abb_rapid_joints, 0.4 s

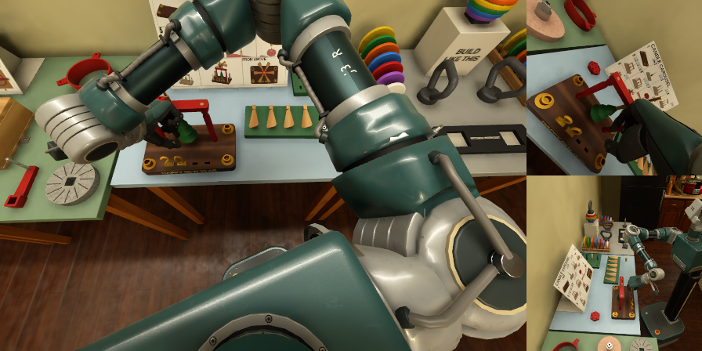R joints 101 5 -106 107 68 -105 107, 458 54 961, -6 -34 -94, 97 -23 2, 6, tips 15 32 124, 16 62 125, 6 44 74, -10 40 66, -22 39 59. Torso joints 680. Base. Camera 110 -24 1378, 38 -17 -91, -40 -92 0
MoveAbsJ [101.1,5.0,-105.6,107.4,68.2,-104.9,107.1], vmax, fine, tool0;
g_MoveTo 6.2;
Set_thumb [15.3,31.7,124.1];
Set_index [15.8,61.8,125.0];
Set_middle [6.4,44.0,74.5];
Set_ring [-9.7,40.3,65.9];
Set_little [-21.6,39.3,59.5];
Set_torso [679.8];
Set_base [0.0,0.0,0.0];

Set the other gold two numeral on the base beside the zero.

MoveAbsJ [118.6,27.4,-106.2,127.1,69.9,-97.5,86.0], vmax, fine, tool0;
g_MoveTo 6.7;
Set_thumb [15.4,31.8,124.1];
Set_index [15.8,62.1,125.0];
Set_middle [6.4,43.1,73.7];
Set_ring [-9.7,40.2,65.9];
Set_little [-21.4,39.4,59.6];
